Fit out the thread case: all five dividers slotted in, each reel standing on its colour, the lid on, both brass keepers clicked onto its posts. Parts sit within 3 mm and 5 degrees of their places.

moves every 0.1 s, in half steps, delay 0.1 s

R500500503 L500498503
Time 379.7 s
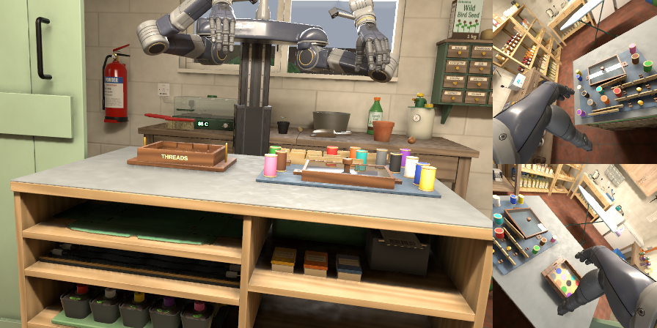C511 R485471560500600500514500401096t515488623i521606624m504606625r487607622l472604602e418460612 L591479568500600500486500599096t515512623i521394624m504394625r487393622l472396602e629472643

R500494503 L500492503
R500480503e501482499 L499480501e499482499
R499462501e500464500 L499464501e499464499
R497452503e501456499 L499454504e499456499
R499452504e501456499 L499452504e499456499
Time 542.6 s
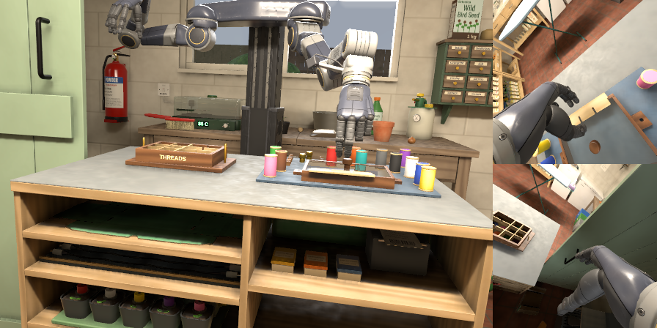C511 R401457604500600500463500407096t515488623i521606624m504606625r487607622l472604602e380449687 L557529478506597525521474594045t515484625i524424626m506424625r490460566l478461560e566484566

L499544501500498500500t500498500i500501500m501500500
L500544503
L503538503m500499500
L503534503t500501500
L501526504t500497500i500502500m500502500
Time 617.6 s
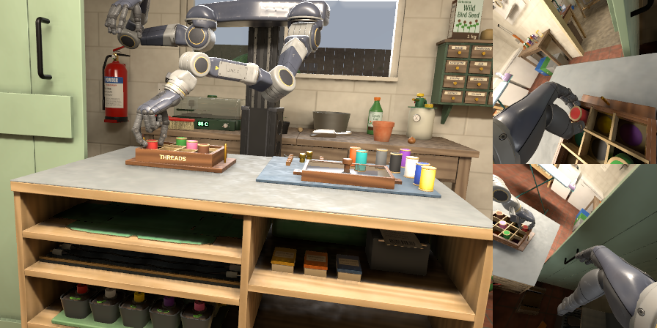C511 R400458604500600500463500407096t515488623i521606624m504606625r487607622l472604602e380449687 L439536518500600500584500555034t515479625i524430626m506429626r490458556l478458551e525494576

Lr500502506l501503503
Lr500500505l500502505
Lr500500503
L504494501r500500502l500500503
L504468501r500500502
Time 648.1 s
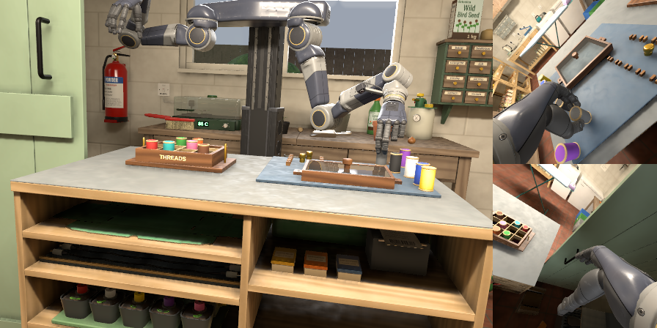C511 R401458604500600500463500407096t515488623i521606624m504606625r487607622l472604602e380449687 L600533538500600500537500593025t515474624i524435626m506434625r491460558l479459553e576519614

L490406501500502500500r499499499l500499498
L459428502500506500500
L422458499501512501500
L402486499501514501500t500488497r500499499
L397500499500514500500
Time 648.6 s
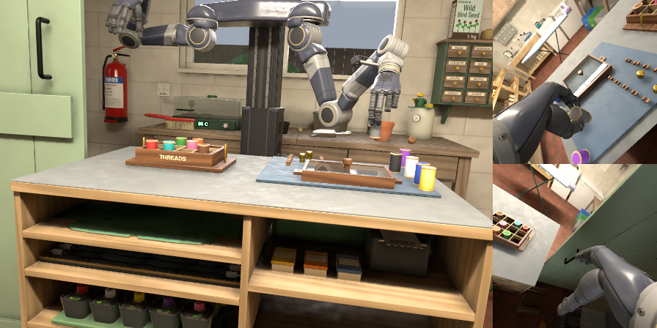C511 R401457604500600500463500407096t515488623i521606624m504606625r487607622l472604602e380449687 L588515538500600500543500590025t515474624i524435626m506434625r490459557l478458551e578517609

L395504501500516500500
L397504499499516501500
L397504499499514501500
L397504499500514500500
L397506499501516501500
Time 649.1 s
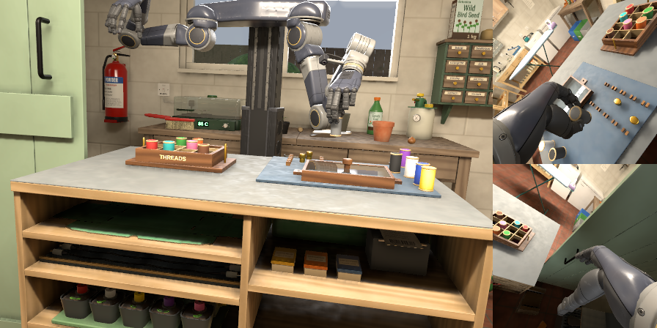C511 R401458604500600500463500407096t515488623i521606624m504606625r487607622l472604602e380449687 L559516537500600500555500583025t515474624i524435626m506434625r490458556l478458551e570520609

L398506498500516503500
L398504498499514501500e489498489
L397504499500514500500
L397504499499516501500
L397504499499516501500
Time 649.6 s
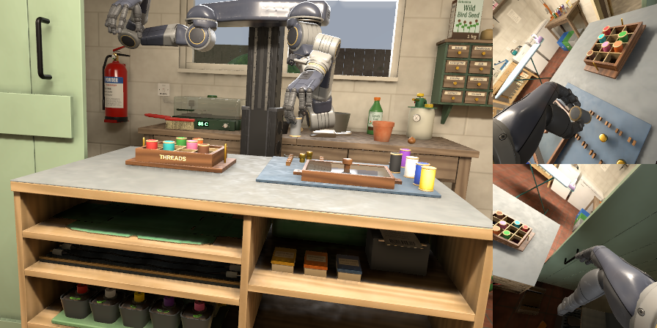C511 R400458604500600500463500407096t515488623i521606624m504606625r487607622l472604602e380449687 L531518536500600500567500575025t515474624i524435626m506434625r490458556l478458551e565520605

L398504498500514500500
L398504498500514500500
L398504498499514501500
L400504499499516501500
L398504501499516501500
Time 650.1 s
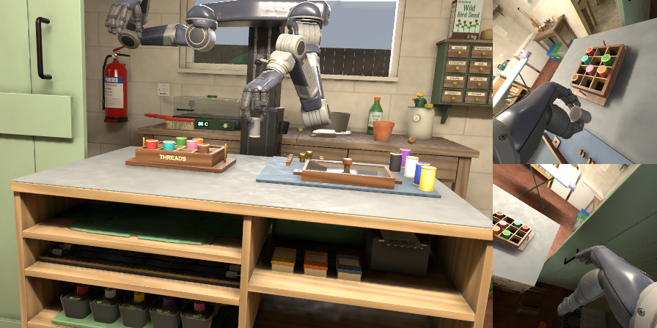C511 R400458604500600500463500407096t515488623i521606624m504606625r487607622l472604602e380449687 L499520535500600500578499563025t515474624i524435626m506434625r490458556l478458551e559516595

L401504501500514503500
L417502499500512503500
L439500499499508501500e481480470
L469500500499504501500
L493500501
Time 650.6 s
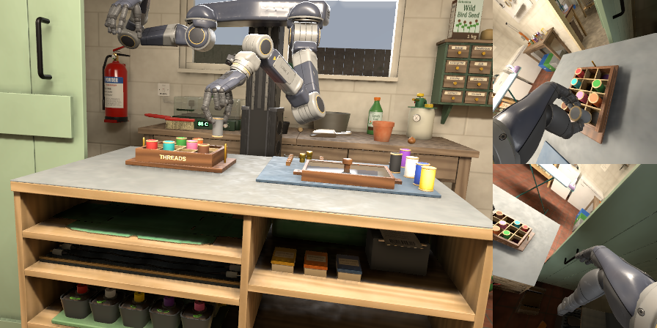C511 R400458604500600500463500407096t515488623i521606624m504606625r487607622l472604602e380449687 L479521534500600500583500555025t515474624i524435626m506434625r490458556l478458551e553511587

hold
hold
hold
hold
L503498500
L506498500
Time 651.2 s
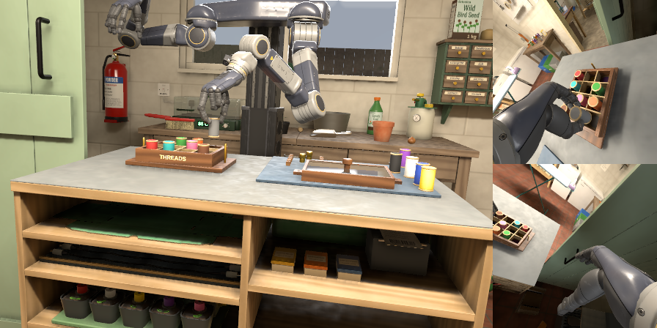C511 R400458604500600500463500407096t515488623i521606624m504606625r487607622l472604602e380449687 L479521534499600500583500555025t515474624i524435626m506434625r490458556l478458551e553511587

hold
hold
hold
L501526501
L501552501499502499500
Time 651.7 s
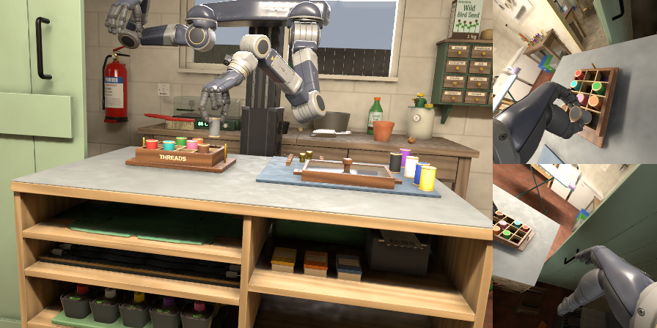C511 R400458604500600500463500407096t515488623i521606624m504606625r487607622l472604602e380449687 L479521534499600500583501555025t515474624i524435626m506434625r490458556l478458551e553512588

L503562503
L503556503
L501542501
L503526500
hold
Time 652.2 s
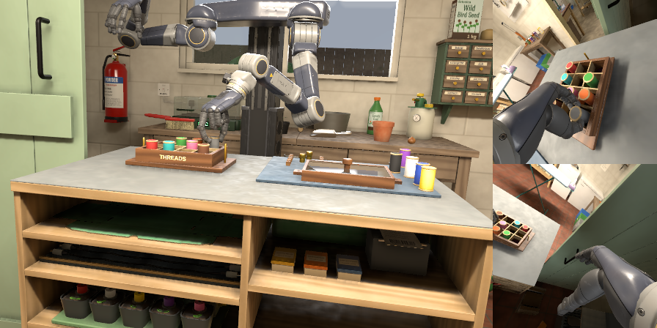C511 R400458604500600500463500407096t515488623i521606624m504606625r487607622l472604602e380449687 L479535534500600500584500555025t515474624i524435626m506434625r490458556l478458551e554516595

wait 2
L501500501t501492498i499506499m500504499r500499500
Lt500497500i500502500m500501500
Lt500501500i500499500m500499500r500501500
Lt500502500i500497500m500498500r500501500
Lt500503500i500496500m500497500
Lt500504500i500496500m500496500
Li500494500m500495500r500500503l500502504
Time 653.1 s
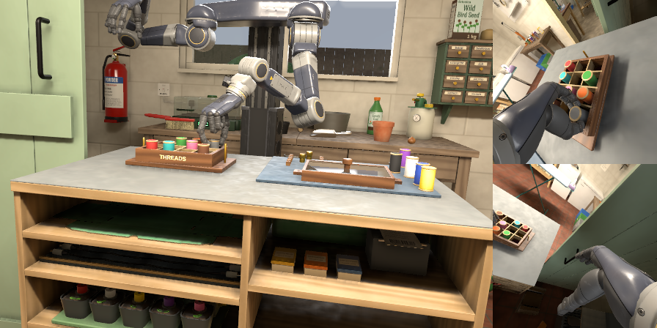C511 R400458604500600500463500407096t515488623i521606624m504606625r487607622l472604602e380449687 L479537534500600500584500555032t514478624i524431626m506431625r490458556l478458551e554516595

Lt501502500r500501503l500501503
Lr500501507l501502506
hold
L504492501l500500503
L504466501r500500502l500500502
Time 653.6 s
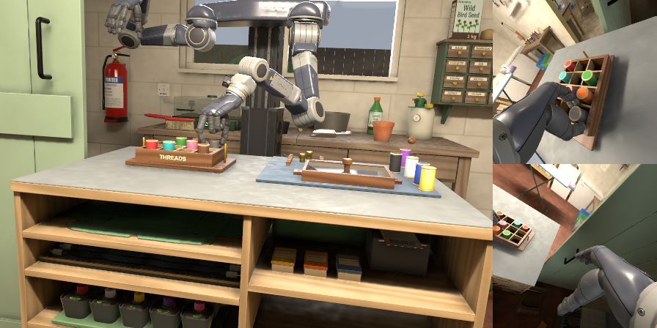C511 R400458604500600500463500407096t515488623i521606624m504606625r487607622l472604602e380449687 L479536534500600500584500555039t515480624i524426626m506426625r490460563l479461557e554516595

L511438500500498500500m500499500r500500502l500500502
L540436497500494500500
L575450492501490501500
L599474491501486501500r500500501
L610494491500486500500
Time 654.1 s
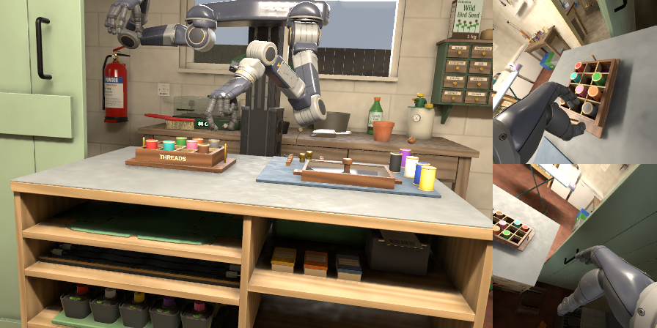C511 R400458604500600500463500407096t515488623i521606624m504606625r487607622l472604602e380449687 L493523533499600500580501561039t515480624i524426626m506426625r490459566l479461559e558516594

L613504491500486500500
L612504489501484499500
L609504489501484499500e527508527
L609504489501486499500e527506524
L612504489500486500500e521506521
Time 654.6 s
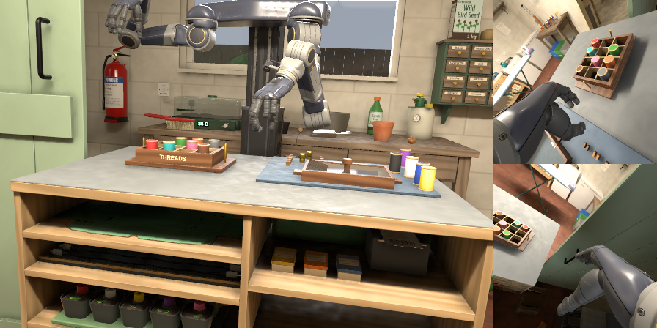C511 R400458604500600500463500407096t515488623i521606624m504606625r487607622l472604602e380449687 L520524530499600500571500570039t515480624i524426626m506426625r490460566l479461559e565519604

L612504489500484500500e519504518
L610504491500484500500
L610504491500486497500
L610504491500486497500
L610504488500484500500
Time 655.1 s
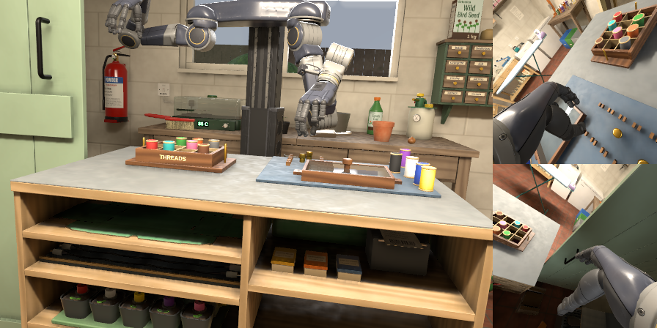C511 R401458604500600500463500407096t515488623i521606624m504606625r487607622l472604602e380449687 L550525527500600500561500580039t515480624i524426626m506426625r490460566l479461559e570520607

L610504488500484500500
L610502491500486500500
L610502491500486500500
L610502491499484499500
L610504491499484499500e538480493
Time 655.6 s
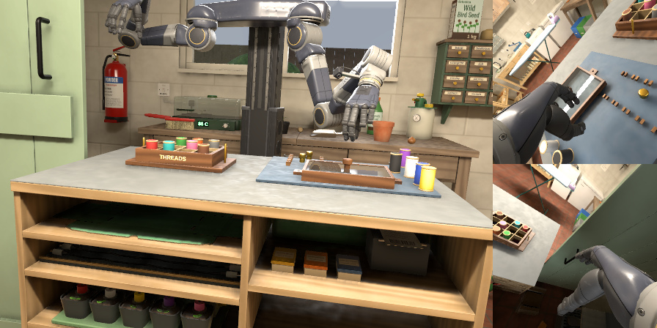C511 R401458604500600500463500407096t515488623i521606624m504606625r487607622l472604602e380449687 L580527524499600500549500587039t515480624i524426626m506426625r490460566l479461559e577516606

L606504489500486500500
L590502491501488499500
L571502494500490497500
L538500498499494499500
hold
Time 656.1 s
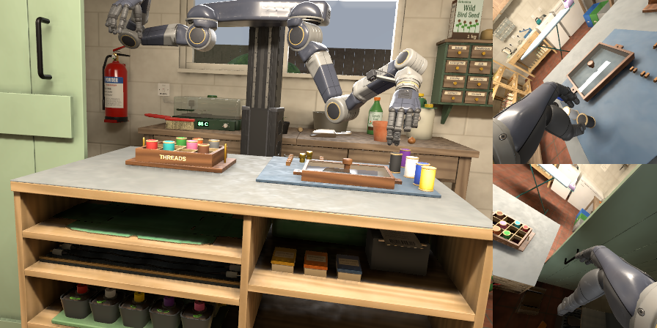C511 R401457603500600500463500407096t515488623i521606624m504606625r487607622l472604602e380449687 L605528521500600500538500592039t515480624i524426626m506426625r490460566l479461559e585511603

hold
hold
hold
hold
hold
L497500503
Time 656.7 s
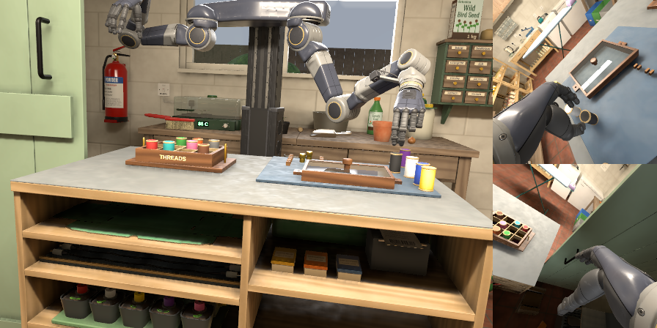C511 R401458603500600500463500407096t515488623i521606624m504606625r487607622l472604602e380449687 L605528521500600500538500593039t515480624i524426626m506426625r490460566l479461559e585512603

hold
L500498503
hold
hold
L500520503
L500540503
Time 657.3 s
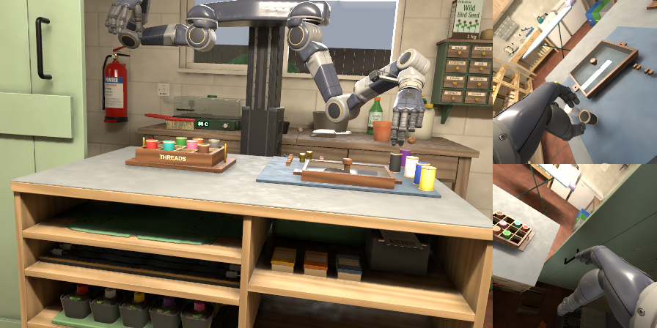C511 R401457604500600500463500407096t515488623i521606624m504606625r487607622l472604602e380449687 L604529522500600500538500593039t515480624i524426626m506426625r490460566l479461559e584512604

L500544503
L501538501
L501522501
L500506503
hold
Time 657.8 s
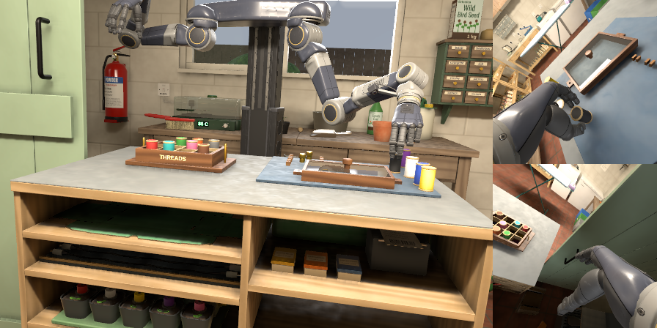C511 R401458603500600500463500407096t515488623i521606624m504606625r487607622l472604602e380449687 L605537521500600500538500593039t515480624i524426626m506426625r490460566l479461559e582514606

Lt500496500i500506500m500504500
Lm500505500
Lt500496500i500507500m500505500
Lt500496500i500507499m500505500
Li500507499m500505500
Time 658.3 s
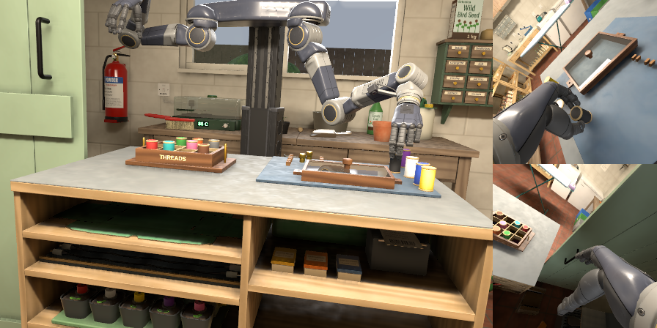C511 R401458604500600500463500407096t515488623i521606624m504606625r487607622l472604602e380449687 L604537522500600500538500593029t515476624i524433626m506431625r490460566l479461559e582514606

Lt500501500i500501500m500505500
Lm500505500
Lt500496499i499502499m500501499
Lt501490499i499505499m500502499r500500498l500500499
Li500504499m500501499r500500497l501500497
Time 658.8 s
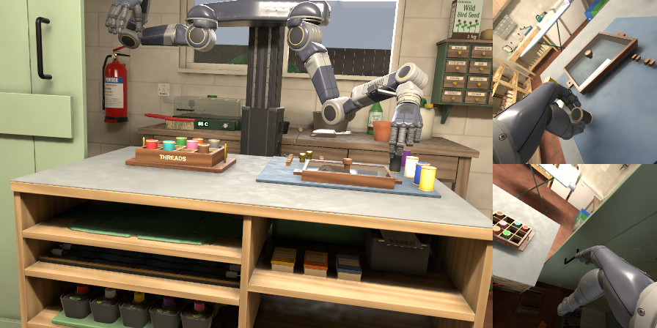C511 R401458604500600500463500407096t515488623i521606624m504606625r487607622l472604602e380449687 L604537522500600500538500593026t515476624i524435625m506435625r490459566l479461559e582514606

Lt500491498m500503499
Li499505499r500500497l501499497
Lr500500497
Lm500504498l500500498
Lt501491498r500500497l500500498
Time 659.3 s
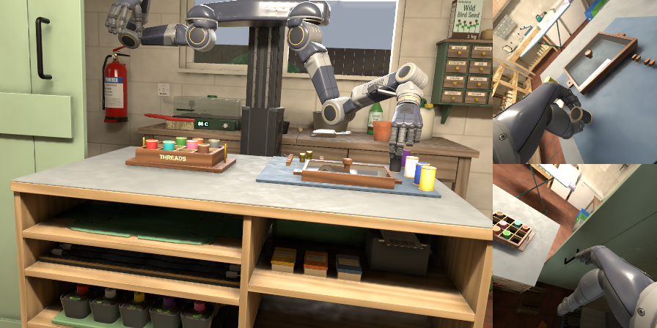C511 R401458603500600500463500407096t515488623i521606624m504606625r487607622l472604602e380449687 L604537522500600500538500593026t515475624i524435626m506434626r490460561l479460555e582514606

L501494501l500500498
L501466501t501490498i499506498r500499497l500499498
L500434503l500499498
L496410501r499499498
L484402502l500499499
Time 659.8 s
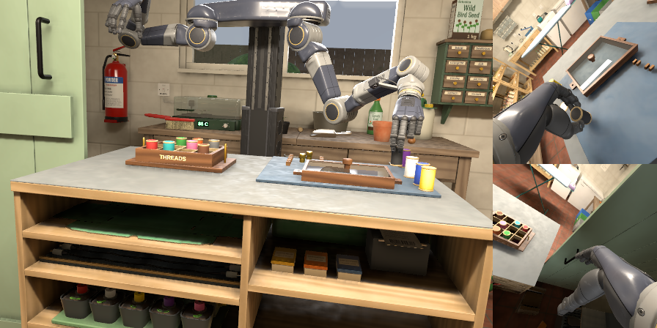C511 R401458603500600500463500407096t515488623i521606624m504606625r487607622l472604602e380449687 L604528522500600500538500593025t515475624i524436625m506435625r490459558l479459552e585511603

L451428505500506500500
L414464505500510500500t501489498m500504499r500499499
L395488506501512501500t502488498m500505499l500500499e475516503
L390498506501512501500r500498499
L390504506500514500500i499507498m500505498
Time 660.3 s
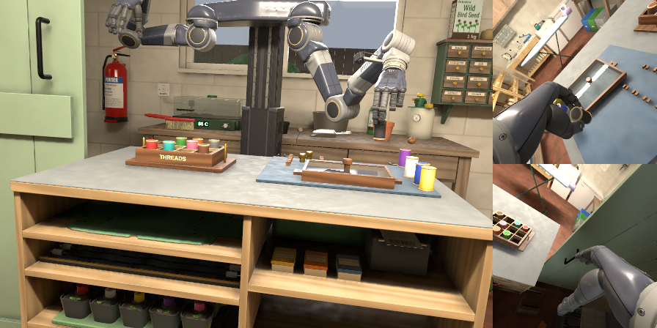C511 R401458603500600500463500407096t515488623i521606624m504606625r487607622l472604602e380449687 L585515522500600500544500590025t515475624i524435625m506435625r490458556l478458551e581512601

L391504508500514500500
L393504506500512500500
L393504506500512500500
L393504506500512503500
L393504506500512503500
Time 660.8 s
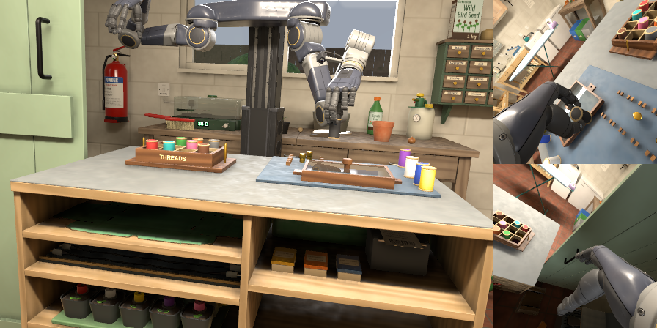C511 R401458604500600500463500407096t515488623i521606624m504606625r487607622l472604602e380449687 L555516524501600500555500584025t515475624i524435625m506435625r490457556l478458551e572516601

L391502505499514501500
L393502506500514500500e480498483
L393504506500512500500e483496480
L393504506500512500500
L394502505499512501500
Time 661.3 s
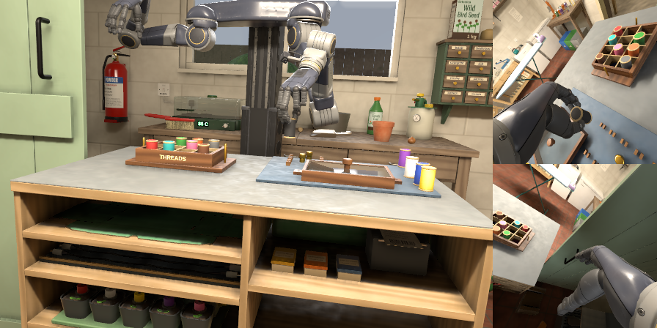C511 R400458604500600500463500407096t515488623i521606624m504606625r487607622l472604602e380449687 L525518525500600500565500576025t515475624i524435625m506435625r490457556l478458551e566515596

L394502505499512501500
L393504506499512501500
L393504506500514500500t500488497
L393502506501514501500
L394502505499512501500
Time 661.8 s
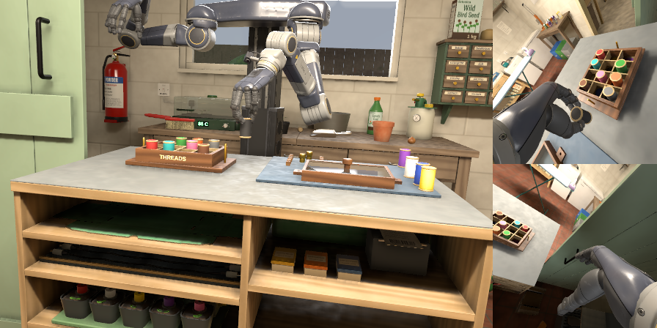C511 R400458604500600500463500407096t515488623i521606624m504606625r487607622l472604602e380449687 L492519526500600501574499567025t515475624i524435625m506435625r490457556l478458551e556511587

L394504505499512501500
L394502508499512501500
L394502508499512501500
L397502505499512501500e447464471
L414502505499510501500e455466475
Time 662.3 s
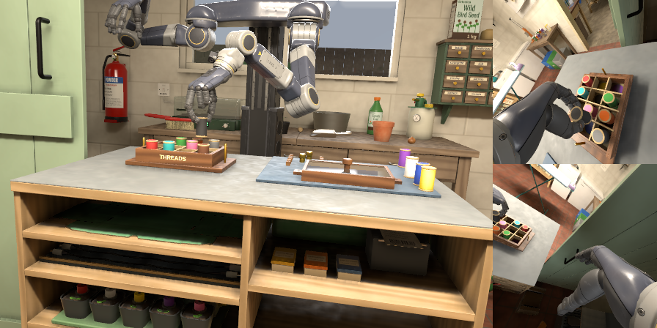C511 R400458604500600500463500407096t515488623i521606624m504606625r487607622l472604602e380449687 L465520527500600500581500559025t515475624i524435625m506435625r490457556l478458551e542503579

L435500503500508503500
L466500503
hold
hold
hold
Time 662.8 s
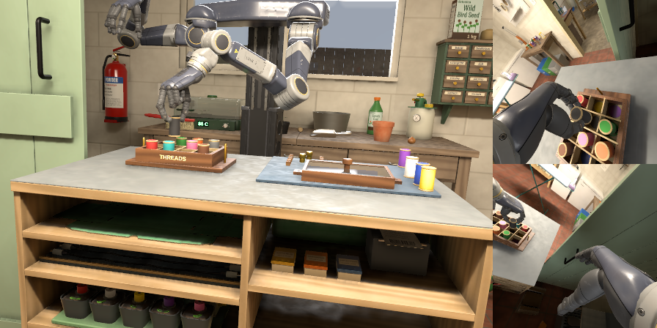C511 R400458604500600500463500407096t515488623i521606624m504606625r487607622l472604602e380449687 L452520527500600500584500555025t515475624i524435625m506435625r490457556l478458551e537500577

hold
hold
L503498500
L506498500
L506498500
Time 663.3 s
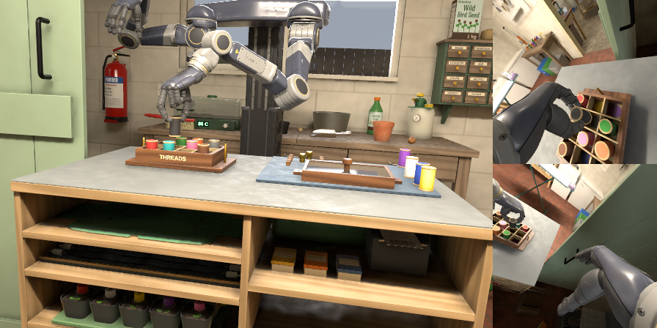C511 R400458604500600500463500407096t515488623i521606624m504606625r487607622l472604602e380449687 L453520527499600500584500555025t515475624i524435625m506435625r490457556l478458551e537500577

hold
hold
L501498501499500499500
L503512503
L503538503
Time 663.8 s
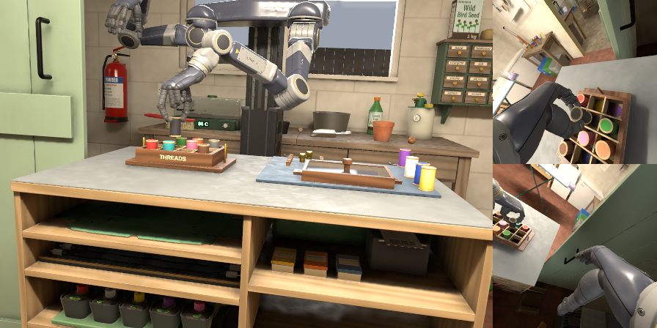C511 R400458604500600500463500407096t515488623i521606624m504606625r487607622l472604602e380449687 L453521527500600500583500555025t515475624i524435625m506435625r490457556l478458551e537500577

L504556501
L504560501
L504550501
L503534503
L503516503
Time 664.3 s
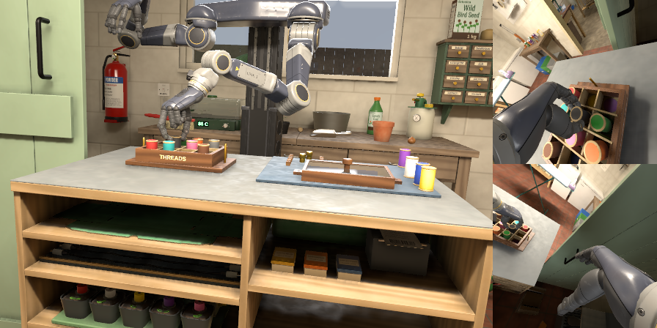C511 R400458604500600500463500407096t515488623i521606624m504606625r487607622l472604602e380449687 L453535527500600500583500555025t515475624i524435625m506435625r490457556l478458551e538505581

hold
hold
Lt502491498i500505499m500503499
Lt500497500i500502500m500501500
Lt500501500i500499500m500499500
